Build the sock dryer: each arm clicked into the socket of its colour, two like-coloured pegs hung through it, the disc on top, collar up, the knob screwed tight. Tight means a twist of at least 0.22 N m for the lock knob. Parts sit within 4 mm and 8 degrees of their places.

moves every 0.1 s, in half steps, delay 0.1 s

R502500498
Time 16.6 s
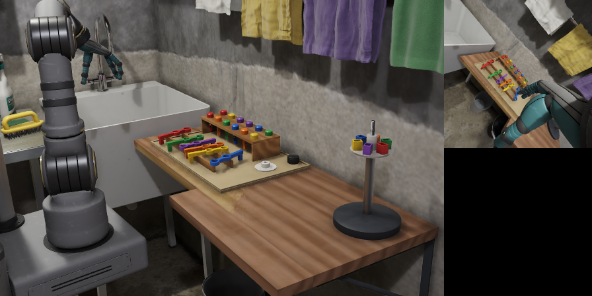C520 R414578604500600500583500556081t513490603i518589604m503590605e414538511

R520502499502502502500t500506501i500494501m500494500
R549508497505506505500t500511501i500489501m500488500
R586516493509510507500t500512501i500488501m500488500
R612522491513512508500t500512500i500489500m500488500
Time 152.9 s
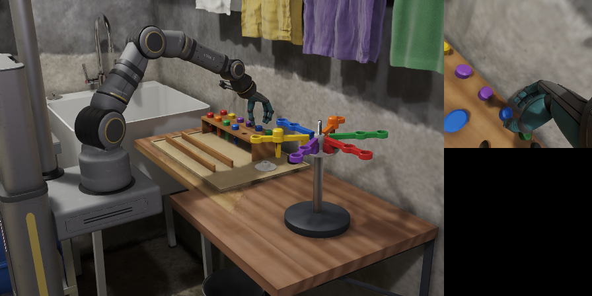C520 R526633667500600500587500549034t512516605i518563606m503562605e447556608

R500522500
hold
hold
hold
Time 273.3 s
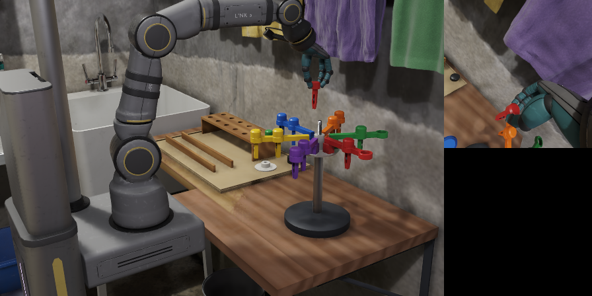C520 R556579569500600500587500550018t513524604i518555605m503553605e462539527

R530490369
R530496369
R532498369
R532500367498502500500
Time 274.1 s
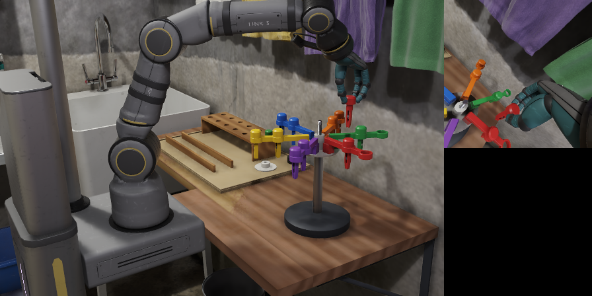C520 R567576522500600500587500549018t513524604i518555605m503553605e470541520

R518532428
R509528461
R504516482
hold
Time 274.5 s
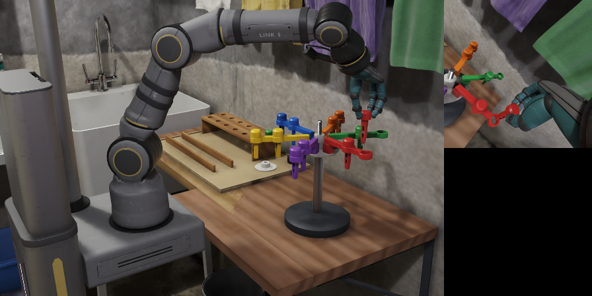C520 R570581507500600500587500549018t513524604i518555605m503553605e476544516

hold
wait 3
R501498504
hold
hold
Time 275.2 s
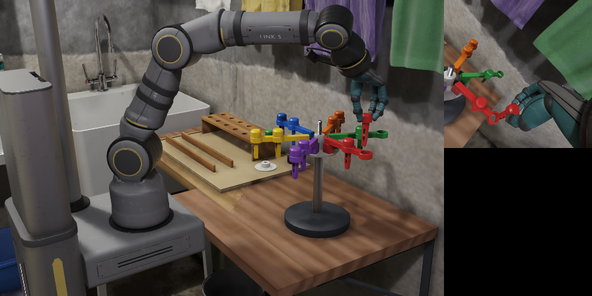C520 R570581507500600500587500549018t513524604i518555605m503553605e476544516

hold
Rt502518494i499486495m500494497
hold
R500504500
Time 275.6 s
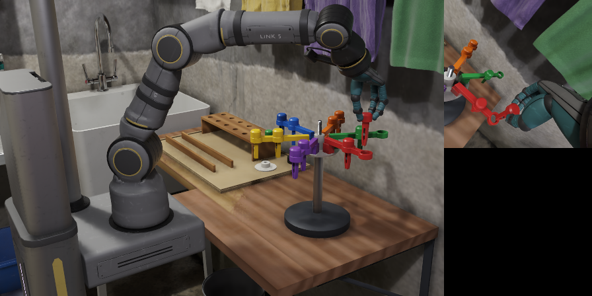C520 R570581507500600500587500549018t513524604i518555605m503553605e476544516

R502522498502500498500t501516496i499488496m501496498
R502542498504500497500t501513497i499489497m501497499
R502562498i499490497
R502572500
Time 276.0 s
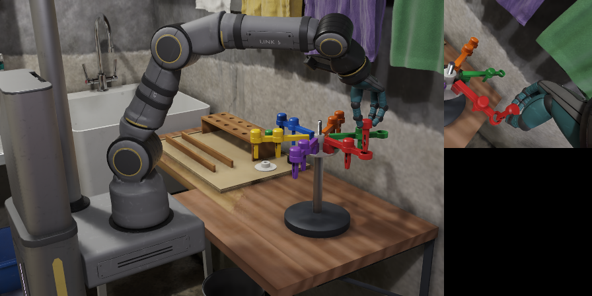C520 R571586507501600501587498549018t513523605i518554605m504553605e475544516

R502566500
R500554500
R500532500
hold
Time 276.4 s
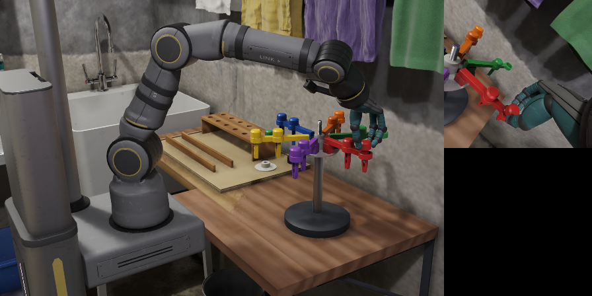C520 R571597507501600502587498549018t513523605i518554605m504553605e475544516

hold
hold
Rt501511497i499492498m500497499
Rt500504499i500497499m500499499
Rt500499500i500501500m500501500
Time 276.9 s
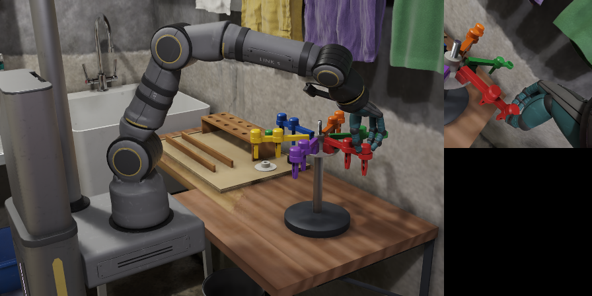C520 R571598507501600502587498549019t513523605i518555605m504554605e475544516

Rt500499500i500501500m500501500
Rt500498500i500502500m500502500
Rt500498500i500502500m500503500
Rt500495500i500505500m500506500
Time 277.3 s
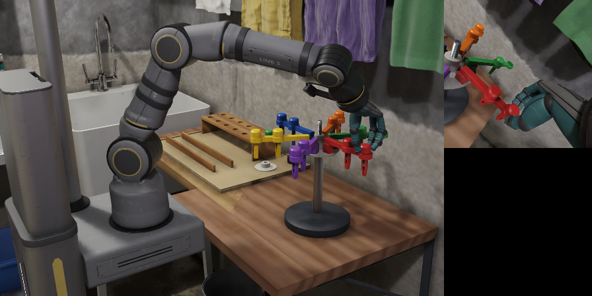C520 R571598507501600502587498549023t513521605i518557605m504556605e475544516

Rt500495500i500505500m500506500
hold
Rt500499500
hold
R502498500
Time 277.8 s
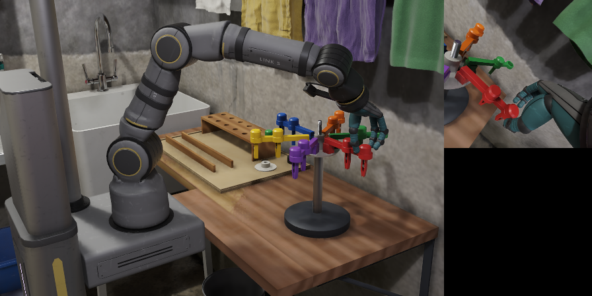C520 R571598507501600502587498549034t513516605i518562606m504562605e475544516

R500492502
R499472504
R496450516
R487444551
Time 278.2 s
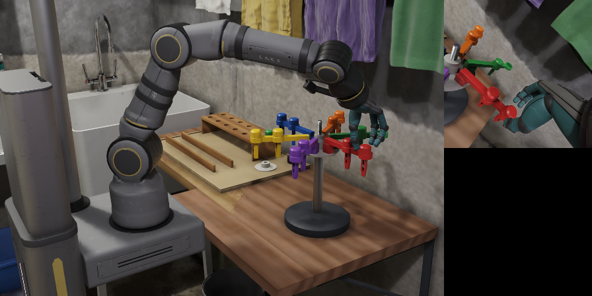C520 R571595508501600502587498549033t513516605i518562606m504562605e475544516

R478452590
R470462617
R469468627
R468476629
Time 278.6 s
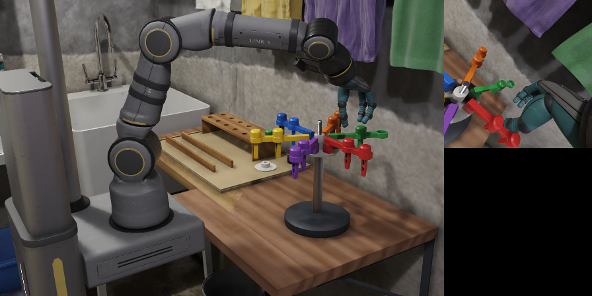C520 R566586526502600502587498549033t513516605i518562606m504562605e467540521

R468486633
R468498633
R468510631
R468518631
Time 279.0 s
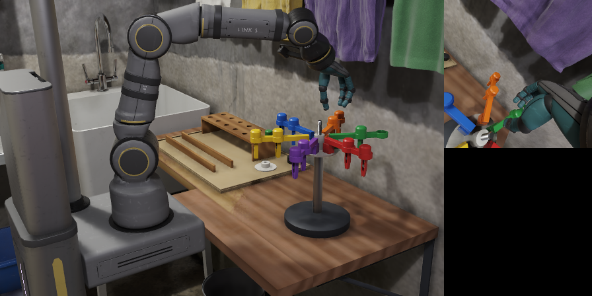C520 R561585546501600501587498549033t513516605i518562606m504562605e461539523

R468526629500500502500
R468530629
R469536627
R469540627
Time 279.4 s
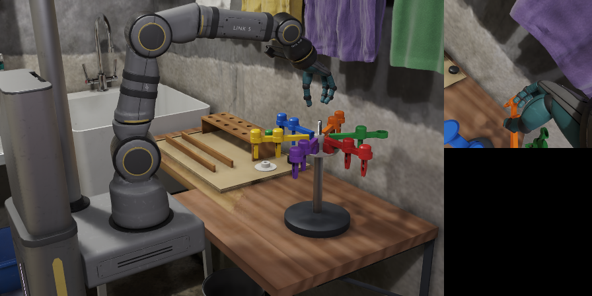C520 R555589569501600501587499549033t513516605i518562606m504562605e460539526

R469544625
R469546625
R469548623500500500500
R469550623
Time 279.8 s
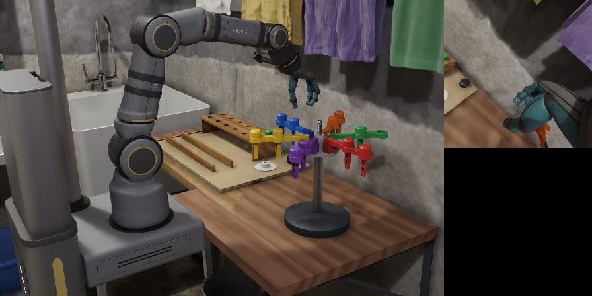C520 R549597592501600501587499549033t513516605i518562606m504562605e463540531

R469550623
R470550621
R470550621
R470552621
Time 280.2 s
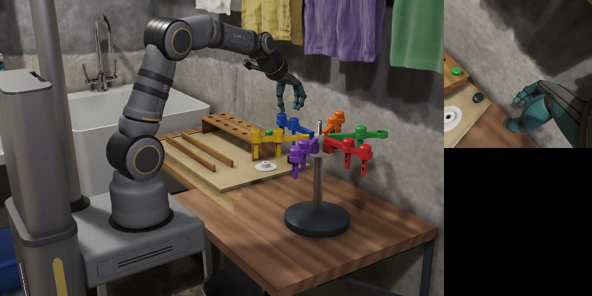C520 R544606614500600500587499549033t513516605i518562606m504562605e469544540

R470552621
R470552621500500500500
R470550621
R470552619
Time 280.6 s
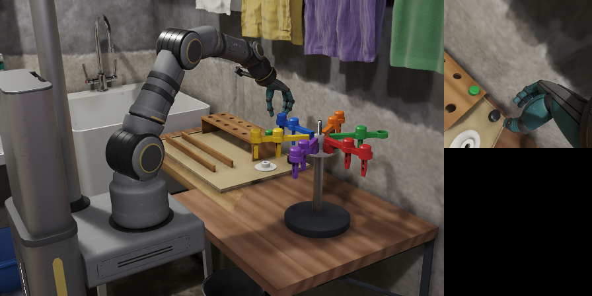C520 R538615635500600500587500549033t513516605i518562606m504562605e473552554

R473556609
R481564578
R490566545
R496548518502500500500
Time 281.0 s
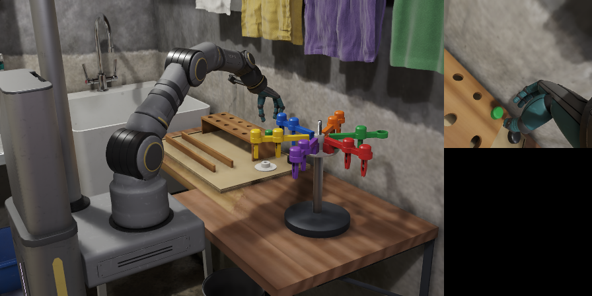C520 R533626653500600500587500549033t513516605i518562606m504562605e475565568

hold
hold
R502498498
hold
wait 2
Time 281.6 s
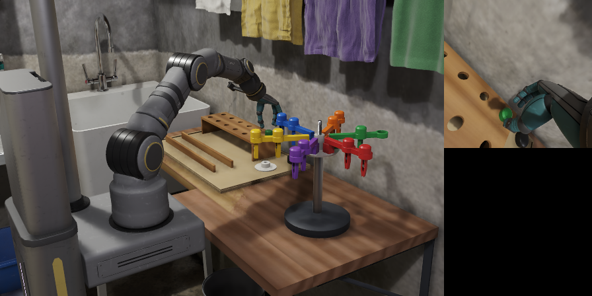C520 R533631655500600500587500549033t513516605i518562606m504562605e476569571

hold
R501498496
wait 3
R502510498
R502524498
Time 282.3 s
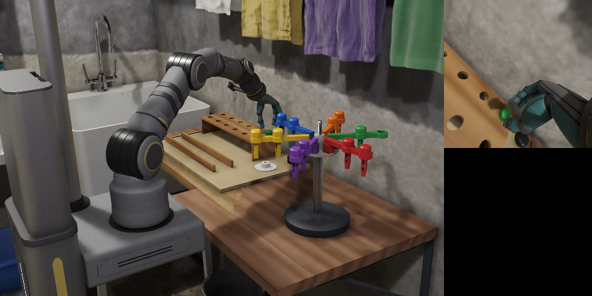C520 R533631654500600500587500549033t513516605i518562606m504562605e476568571

R502534498
R502534498
R502522498
hold
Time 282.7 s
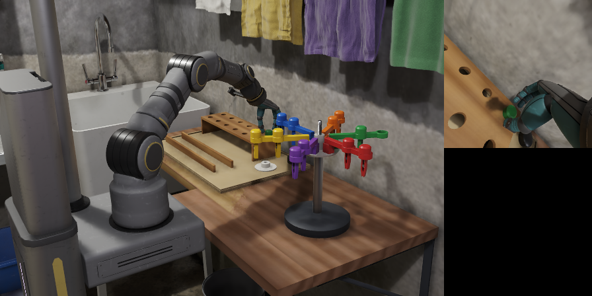C520 R533635654500600500587500549033t513516605i518562606m504562605e476570571

hold
hold
Rt500504500i500497500m500498501
Rt500506500i500494500m500496501
Rt500506500m500495500
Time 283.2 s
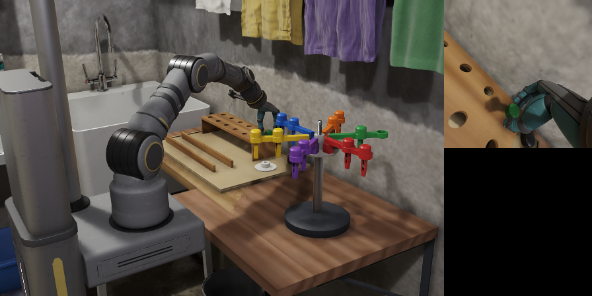C520 R533637654500600500587500549030t513518605i518561606m504561605e476570572

Rt500505500i500494500m500494500
Rt500505500i500494500m500494500
Rt500500499i500499500m500495500
Rm500494499
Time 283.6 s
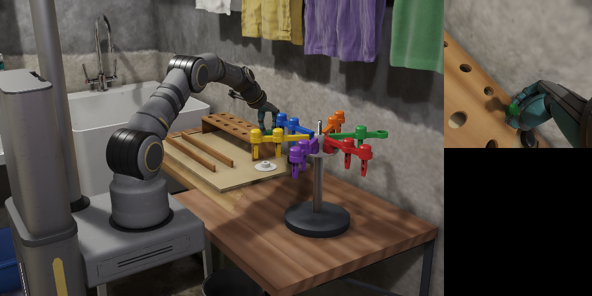C520 R533637654500600500587500549021t513522605i518556606m504555606e476570572

Rt500507498i499494498m500499499
Rt501517496i499489497m500498498
Rt501519495i499489497m500497498
R500494498t502517496i500489497
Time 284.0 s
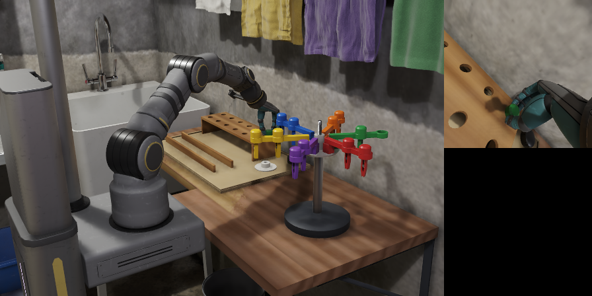C520 R533637654500600500587500549019t512523604i518555605m503553605e476570572

R500472498i500488496m500495498
R502444498t502516495i500487496
R503416496i499487496
R505402493t502517495
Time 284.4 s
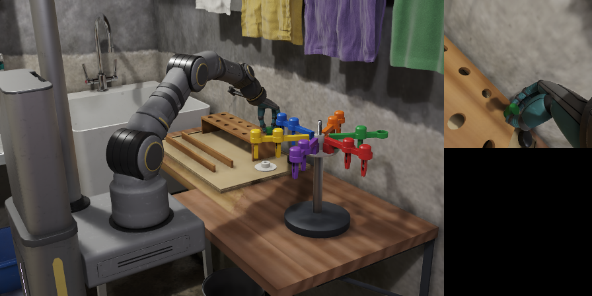C520 R533633654500600500587500549018t512524605i519555606m503554605e476569571

R514400468500502502500
R528410439500504502500t502518494m501494498
R542422411500508500500i499486495
R548432398500508500500
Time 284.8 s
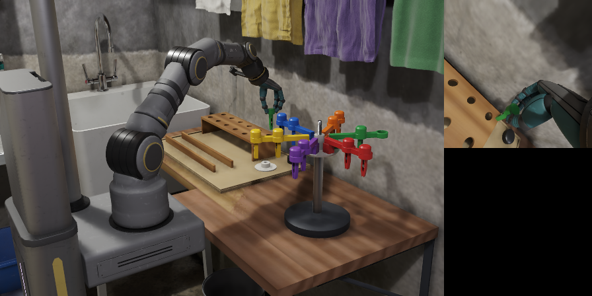C520 R536616650500600500588500548018t512524605i518555606m503553605e476563566

R551436392500510500500t503519494m500494498
R553438392498510500500t503520493i499485495
R553438392498510500500t503521493
R553440390498510500500
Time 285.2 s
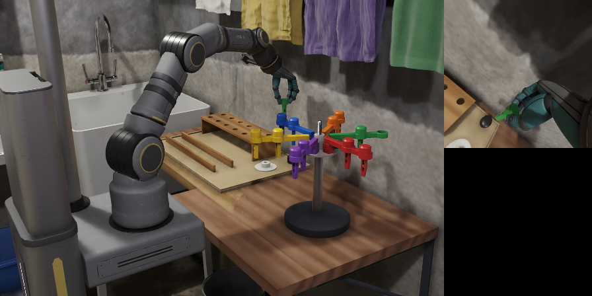C520 R544604632500600501590500543018t512524605i518554605m504553605e475553555

R553438390500510500500
R553438390500510500500
R553440392500508502500
R553440390500508502500
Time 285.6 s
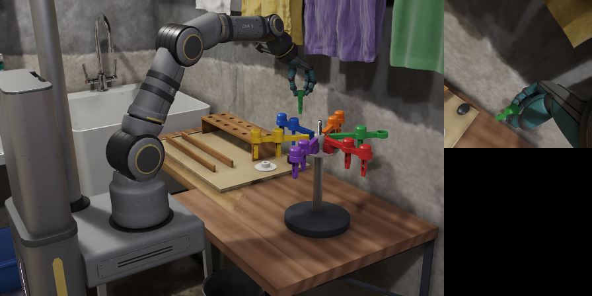C520 R554594613500600500593500538018t512524605i518554606m504553605e474547545

R553442390500510500500
R553444388500510500500
R555446388500510500500
R555450388500510500500
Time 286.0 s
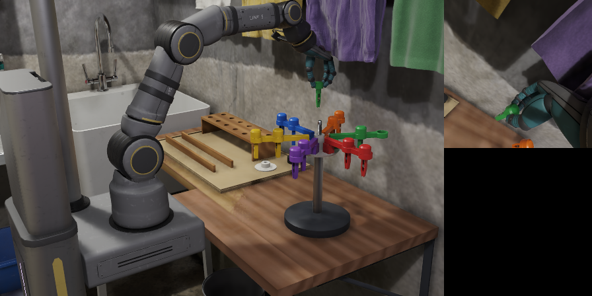C520 R563583593500600500595500532018t512524605i518554606m504553605e475545538

R556456386498510500500
R556460384498510500500
R556466382500510500500
R558474381500512500500
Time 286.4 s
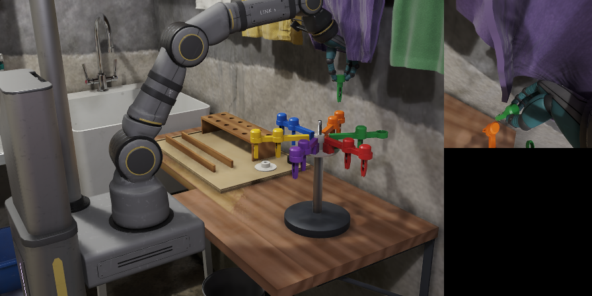C520 R573575573500600500596500527018t512524605i518554606m504553605e478546534

R559484379500512500500
R558496383500510500500
R553512392500510500500
R545528407
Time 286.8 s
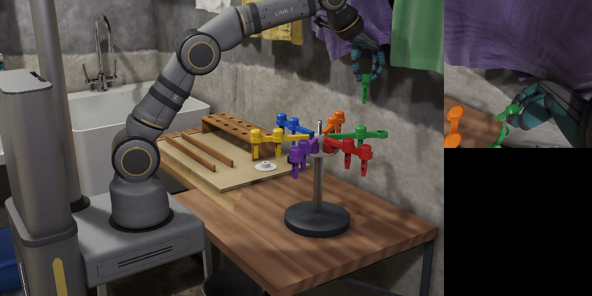C520 R583572552500600500598500520018t512524605i518554606m504553605e486550529

R528546439498506500500
R514554470
R503540492
hold
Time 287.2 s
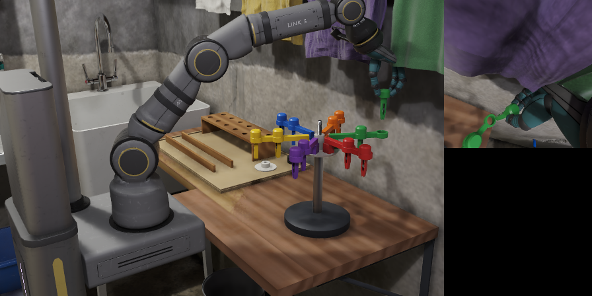C520 R589578540500600500599500516018t512524605i518554606m504553605e489552526

R500506500
hold
hold
hold
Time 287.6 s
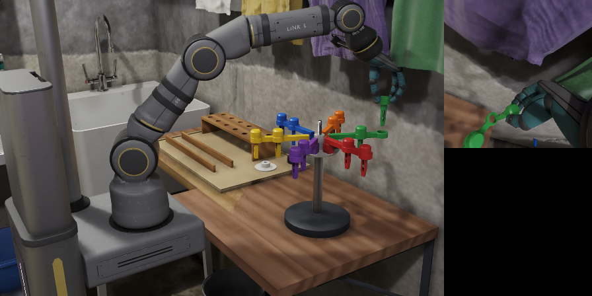C520 R589581539500600500599500516018t512524605i518554606m504553605e488551526

hold
hold
R502498502
hold
